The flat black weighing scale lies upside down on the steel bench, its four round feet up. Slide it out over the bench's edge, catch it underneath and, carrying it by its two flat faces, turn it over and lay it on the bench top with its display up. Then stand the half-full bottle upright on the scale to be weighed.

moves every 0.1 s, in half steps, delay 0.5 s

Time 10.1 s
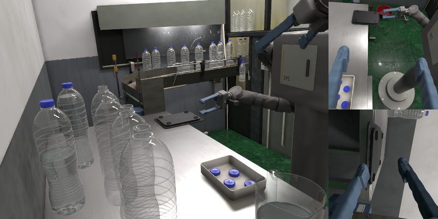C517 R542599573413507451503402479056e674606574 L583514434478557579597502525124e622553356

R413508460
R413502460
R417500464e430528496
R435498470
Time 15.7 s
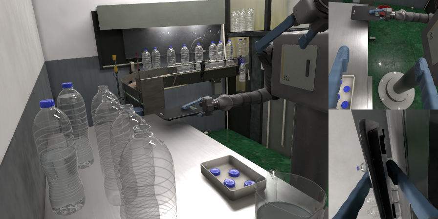C517 R517597562408500462500600500013e656594614 L583514434478557580597502525124e622553356

R500536500
R500536500
R500530500
R500524500500500500540
R500514500500500500540
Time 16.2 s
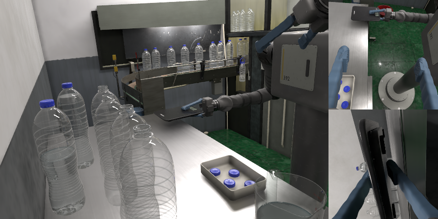C517 R517599562408500462500600500013e656593614 L583514434478557579597502525124e622553356

R500506500500500500540
R500504500500500500540
R500504500500500498528
hold
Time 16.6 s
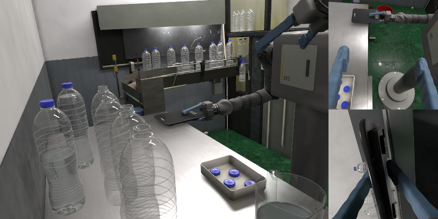C517 R517604562408500462500600500013e655594614 L583514434478557579597502525124e622553356

hold
R500500500500500500500
hold
hold
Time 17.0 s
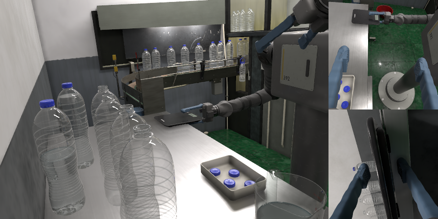C517 R517606562408500462500600500053e655594615 L583514434478557580597502525124e622553356

hold
hold
R502500500
R512498504
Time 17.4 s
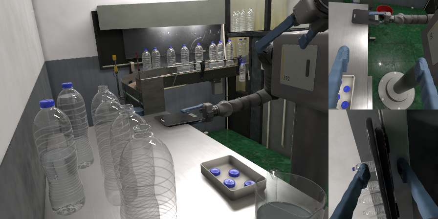C517 R517606562408500462500600500053e655594615 L583514434478557580597502525124e622553356

R528496511
R554492519500498500500
R577486528
R593482534
R597478537500498500500
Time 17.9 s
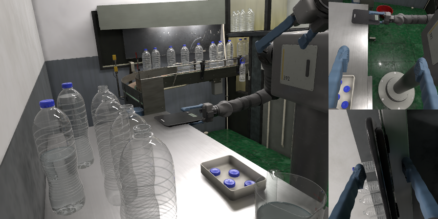C517 R517606562408500462500600500070e655594615 L583514434478557580597502525124e622553356

R577474528
R554470519500498502500
R520470507500498502500
R496472498
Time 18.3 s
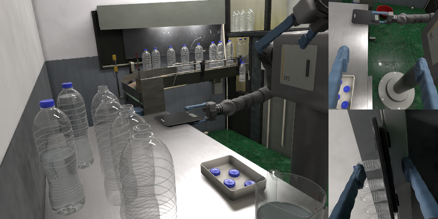C517 R523605564408500461500600500070e660588618 L583514434478557580597502525124e622553356

R476476489
R464476483
R454476481
R445476477
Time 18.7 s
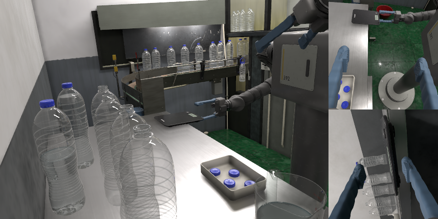C517 R536601569408501461501600500070e671574622 L583514434478557580597502525124e622553356

R431480470
R419488464
R409494460
R403498457
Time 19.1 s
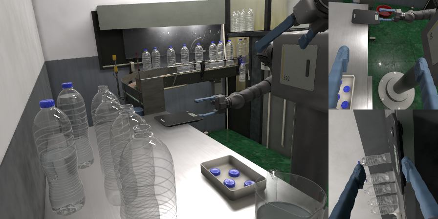C517 R535598568408500460500600500070e670574623 L583514434478557579597502525124e622553356

R405498458
R413498462
R431498468e431556458
R451500477
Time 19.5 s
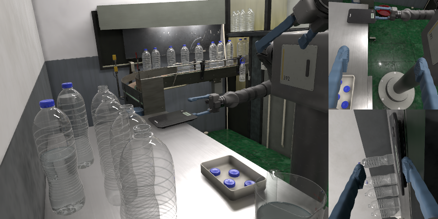C517 R525595564408500460500600500070e663584619 L583514434478557579597502525124e622553356

R470498485
R486500494
hold
hold
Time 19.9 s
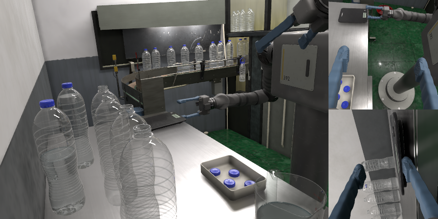C517 R511594558408500460500600500070e649598613 L583514434478557579597502525124e622553356

hold
R504500502 L486502496500496500460
R512500506 L468502491500490500460
R524498511 L434506482500478500460
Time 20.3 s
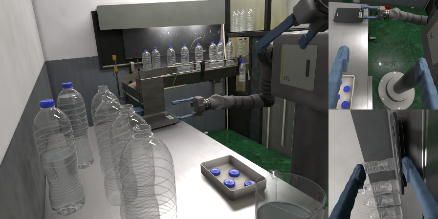C517 R504594555408500460500600500070e643603608 L583514434478557579597502525124e622553356

R536496515 L403508473500468500500
R548490519 L369512463500456498460e490492502
R557484524 L343512454500448498481e480490505
R567482530 L327514449500442498500e470490511
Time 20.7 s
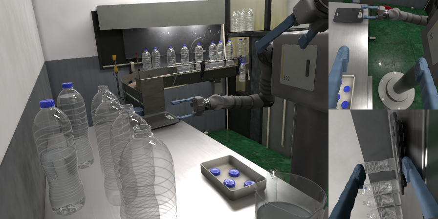C517 R504594555408500460500600500070e643603609 L582514434478557579597502526124e622553356

R573482532 L321514447498440500500e464488513
R579484536 L319516445498438500500e455488519
R583486536 L319516445498438500500e447488523
R579490534 L319516445500438500500e441486528
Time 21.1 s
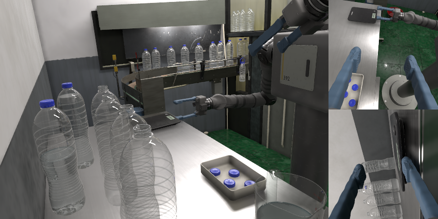C517 R509594557408500460500600500070e647600611 L570515430467557576592501539084e622552355

R569492530 L319514445498438500500e435484534
R553492521 L319514445498436502500e429482540
R536496515 L321514445498438500500e423480548
R520496509 L325514445498438500500e425472550
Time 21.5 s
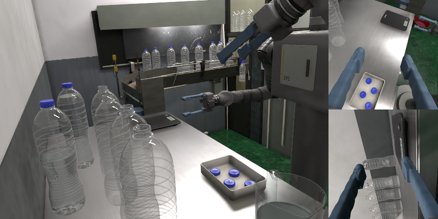C517 R520591562408500460500600500070e658590616 L543518423447557562576500565071e617550357

L331514448498440500500e433454544
L349512454498446502500e447442535
L373510461498454502500e459438529
L409506470500466502500e469450523
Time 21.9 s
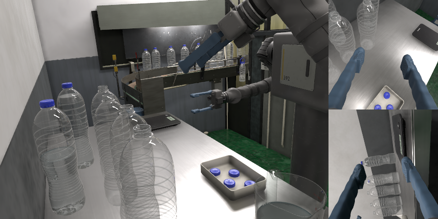C517 R531590567408500460500600500070e668577622 L515520414431558542552499585071e607547362

L437504478500476502500e480464517
L464500487
L482500494
hold
